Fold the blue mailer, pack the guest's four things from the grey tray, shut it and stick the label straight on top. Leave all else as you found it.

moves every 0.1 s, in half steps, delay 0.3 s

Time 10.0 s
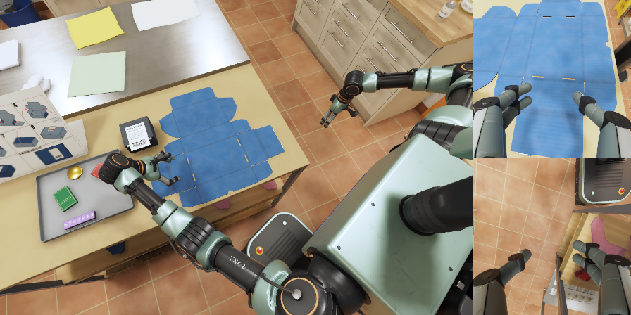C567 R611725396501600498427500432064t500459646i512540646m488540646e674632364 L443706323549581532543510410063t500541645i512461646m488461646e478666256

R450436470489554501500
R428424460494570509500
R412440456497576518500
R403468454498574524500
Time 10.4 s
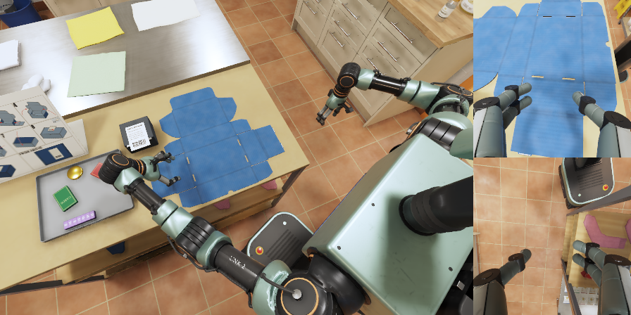C567 R605718393504599488413498451064t500459646i512540646m488540646e671650360 L443706323549581532543510410063t500541645i512461646m488461646e478666256

R399488453492572531500
R398496457487568532500
R405500460481558524500
R411498462477550517500
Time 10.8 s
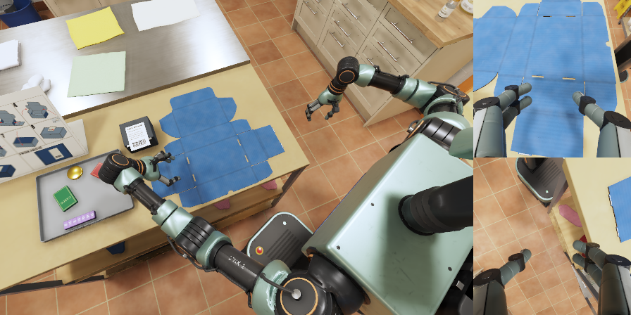C567 R587706385486598487401486500064t500459646i512540646m488540646e669652361 L443706323549581532543510410063t500541645i512461646m488461646e478666256

R409500462474548512500
R402500458470548511500
R392500453466550512500
R386500447460552510500
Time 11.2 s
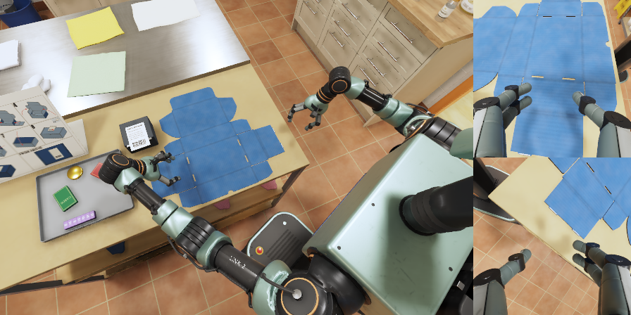C567 R566706377464592486415473544064t500459646i512540646m488540646e657674352 L443706323549581532543510410063t500541645i512461646m488461646e478666256

R392498447461548508500
R436498467476528506500
R479498486
hold
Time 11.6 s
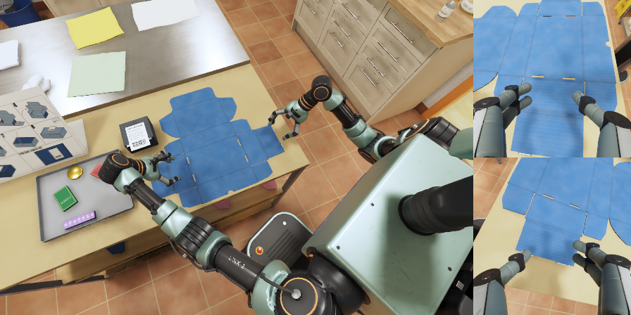C567 R543706367451585480440483578064t500459646i512540646m488540646e629693337 L443706323549581532543510410063t500541645i512461646m488461646e478666256

hold
hold
hold
R502498499
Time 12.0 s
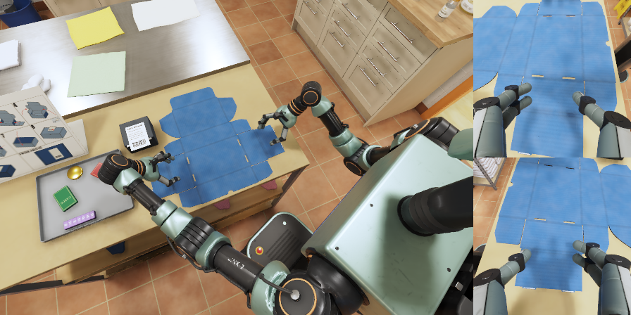C567 R534706363446581477450491586064t500459646i512540646m488540646e620696331 L443706323549581532543510410063t500541645i512461646m488461646e478666256

hold
hold
R502504499 L504504499
R502534499 L509534506
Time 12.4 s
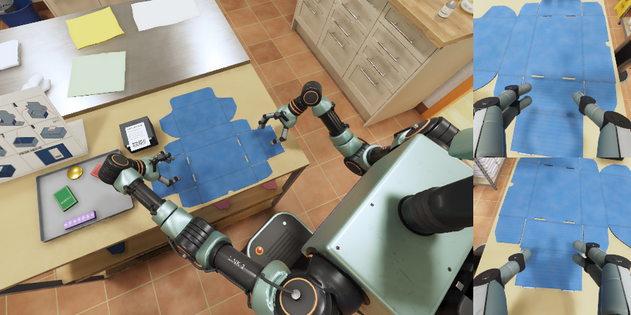C567 R534706363446581477450491586064t500459646i512540646m488540646e620696331 L443706323549581532543510410063t500541645i512461646m488461646e478666256

R502566501 L513564514500502500500
R502568501 L513568514
R502552501 L508552508
R502534499 L503536503
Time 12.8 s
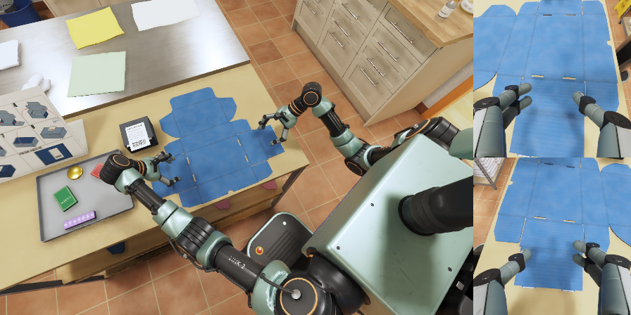C567 R535708363446581477450491586064t500459646i512540646m488540646e621696330 L443709324549581532543510410063t500541645i512460646m488460646e478666257

R502526499 L502528499
R503516503502498499500 L505520495
R503516513502496499500t500499500 L511520497499496502500
R508516533502488499500 L526520496499488502500t500503501
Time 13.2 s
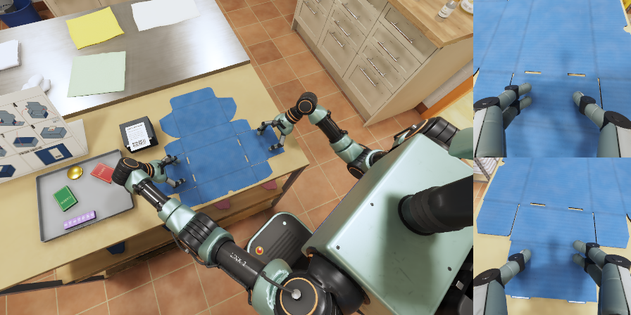C567 R535720363446581477450491586064t500459646i512540646m488540646e623697326 L445720326550581532542509410063t500541645i512460646m488460646e479666260

R515516554502482499500 L547520494502480501500
R520516565504478499500 L564520492502476501500t500506502
R520514567506476500500t500502500 L570520492500474500500t500509502
R517514569506476500500t500506500i500497500m500497500 L572518492501474498500t500512502
